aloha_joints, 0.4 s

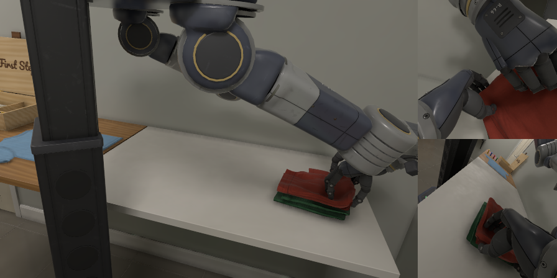R joints 21 67 -73 27 100 -102 -122, 527 -188 53, -8 8 -99, -61 79 11, 41, tips 15 19 125, 21 75 125, 4 75 125, -13 74 122, -27 77 109. L joints -14 68 -59 25 64 -53 -22, 627 -111 54, -7 9 -99, -59 80 12, 40, tips 15 -19 125, 21 -75 125, 4 -74 125, -12 -75 121, -27 -77 109. Torso joints 588. Base. Camera -119 -584 462, 45 81 -37, 89 -46 7
[-0.253, 1.183, -1.026, 0.436, 1.117, -0.925, -0.381, 0.42, 0.015, -0.019, 0.125, 0.021, -0.075, 0.125, 0.004, -0.074, 0.125, -0.012, -0.075, 0.121, -0.027, -0.077, 0.109, 0.374, 1.173, -1.272, 0.474, 1.751, -1.776, -2.138, 0.43, 0.015, 0.019, 0.125, 0.021, 0.075, 0.125, 0.004, 0.075, 0.125, -0.013, 0.074, 0.122, -0.027, 0.077, 0.109, 0.588, 0.000, 0.000, 0.000]

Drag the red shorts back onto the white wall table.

[-0.246, 1.178, -1.021, 0.451, 1.115, -0.906, -0.382, 0.42, 0.015, -0.019, 0.125, 0.021, -0.075, 0.125, 0.004, -0.074, 0.125, -0.013, -0.075, 0.122, -0.027, -0.077, 0.109, 0.393, 1.180, -1.279, 0.517, 1.733, -1.762, -2.114, 0.42, 0.015, 0.018, 0.125, 0.021, 0.075, 0.125, 0.004, 0.074, 0.125, -0.013, 0.075, 0.122, -0.028, 0.076, 0.110, 0.588, 0.000, 0.000, 0.000]
